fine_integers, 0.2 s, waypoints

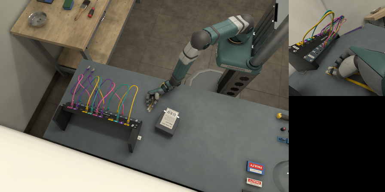R 485 520 854, 6 94 -33, 100 -7 -1, 3, tips 21 30 124, 18 52 124, 7 45 63. Base. Camera 333 930 2090, 15 -35 -93, -96 -28 -5
48498,51991,85356,-15139,-14121,-10632,334,2083,3016,12432,1780,5210,12384,668,4492,6252,0,0,0

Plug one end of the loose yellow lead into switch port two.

48498,52013,85372,-15136,-14125,-10639,0,1961,4520,11932,1901,4217,11951,668,4484,6277,-65,0,6
